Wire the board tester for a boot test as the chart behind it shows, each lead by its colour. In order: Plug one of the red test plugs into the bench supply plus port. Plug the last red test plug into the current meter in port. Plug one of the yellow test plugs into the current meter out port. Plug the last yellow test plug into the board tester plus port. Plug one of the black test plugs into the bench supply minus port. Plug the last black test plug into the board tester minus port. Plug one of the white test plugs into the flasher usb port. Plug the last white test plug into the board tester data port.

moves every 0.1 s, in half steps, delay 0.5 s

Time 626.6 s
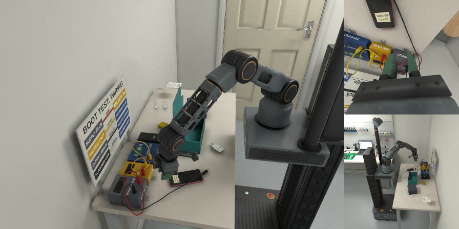C534 R486689422492599514534516407026e550593453

R575518547523482446500
R572524546523484446500
R566530544524484451500
R554540536522486457500
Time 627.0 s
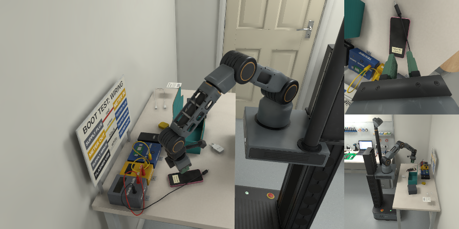C534 R503691433526591532551515416026e549595453

R540546525518490464500
R521544513512494476500
R511536506506498489500
R504520501503500497500
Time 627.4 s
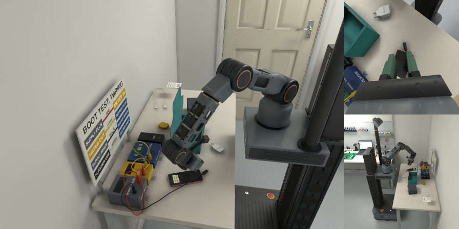C534 R517695442549573548564507424026e546600451

hold
hold
hold
R503510505500500500492
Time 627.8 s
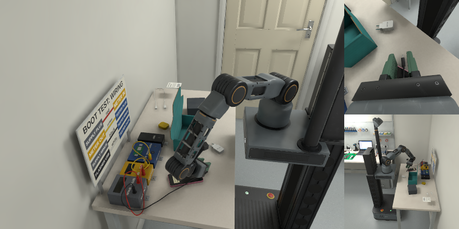C534 R525705446560554559570500429026e542614447

R503518509
R503520511
R503518509
R503520505
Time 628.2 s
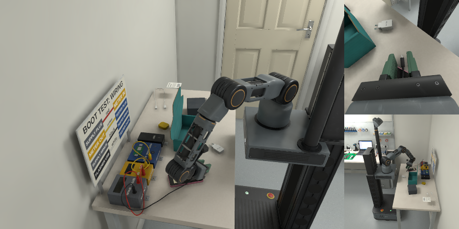C534 R525706446560553560570500429026e542615447

R500520500
R498518499
R500514500
hold
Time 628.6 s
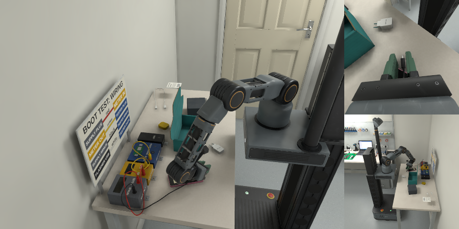C534 R526710448560553560570500429018e541618447

R500502500
R500500500500498500482
hold
hold
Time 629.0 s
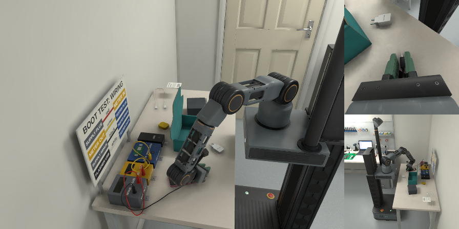C534 R526714448560553560570500429018e541621447

hold
hold
hold
hold
hold
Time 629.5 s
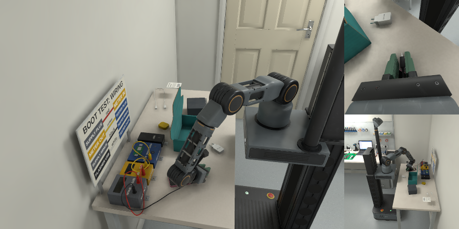C534 R526714449560553560571500429018e541621447

hold
hold
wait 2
R497476501497502501500
R489450503492500504500
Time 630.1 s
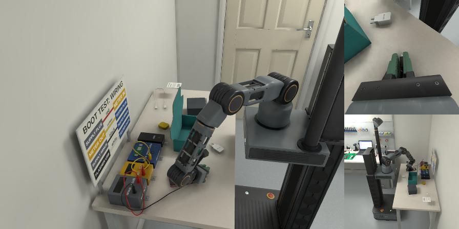C534 R526714448560553560571500429011e541621447

R465430510478488504500
R440422517462474501500
R420434521452466500500
R412456527450464499500
R411468529450462499500
R417470531450462499500
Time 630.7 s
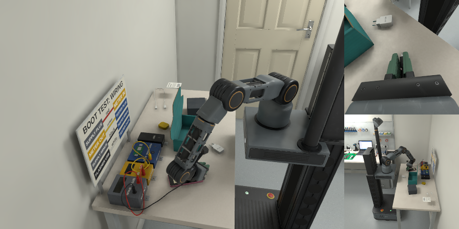C534 R524707449558557558572498430011e542611450

R421470530449464501500
R423474530448466500500
R425480531446466504500
R425486531445468508500
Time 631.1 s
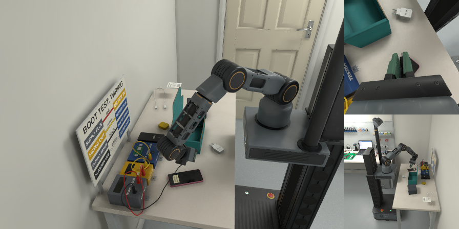C534 R506694454545576547586477455011e542600459

R428492536445472510500
R430500543442474511500
R434514550443476516500
R440526552445480521500
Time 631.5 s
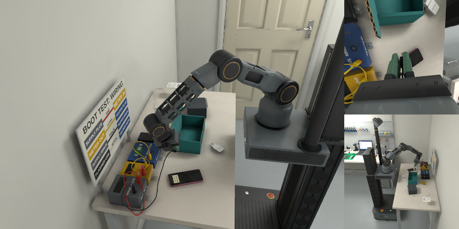C534 R489688460535590526594466491011e540597470

R452544546452484519500
R469554532464486516500
R484552516478492510500
R494542506491496503500
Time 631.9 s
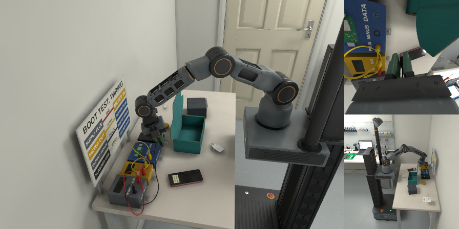C534 R473687469525596492595477523011e535601483

R499524502
R500508500498500499500
hold
hold
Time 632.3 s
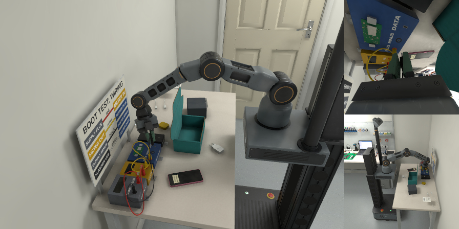C534 R464697478516592465592499538011e531612492

R502510501
R504516501497500501500
R501514503
R499508502
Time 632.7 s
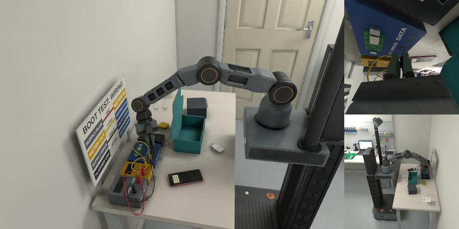C534 R463701478516591462592500539011e530615493

R500506500
R500508500
R500512500
R500516500
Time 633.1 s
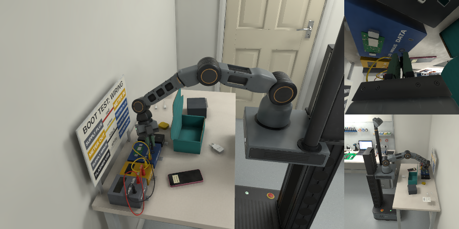C534 R464703478515591461592501539011e530616493

R500518500
R500522500
R500524500
R503530499
